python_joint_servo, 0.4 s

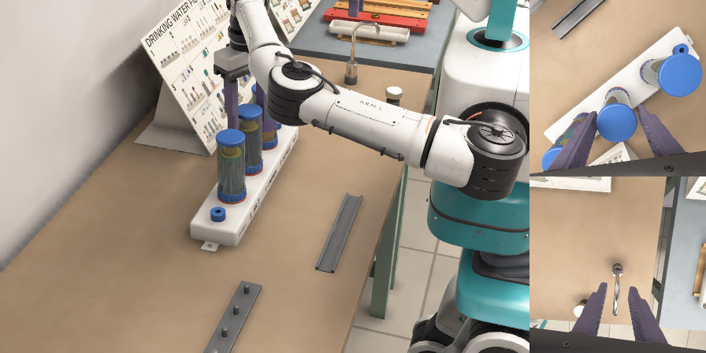R joints 132 72 -122 70 -82 102 -2, 430 -577 1067, 0 0 -100, -5 -100 0, 36. L joints 97 -4 -84 54 -87 98 -150, 526 -45 1017, 0 0 -100, 49 87 0, 65. Torso joints 371. Base. Camera 50 1238 1807, 27 -78 -56, -95 -32 0
right.servo_j([2.300, 1.258, -2.130, 1.215, -1.427, 1.776, -0.035])
right.gripper.move(0.036)
left.servo_j([1.686, -0.070, -1.470, 0.948, -1.527, 1.710, -2.624])
left.gripper.move(0.065)
torso.move(0.371)
base.move(0.000, 0.000, 0.000)

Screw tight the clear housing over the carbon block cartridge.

left.servo_j([1.691, -0.076, -1.475, 0.940, -1.522, 1.712, -2.322])
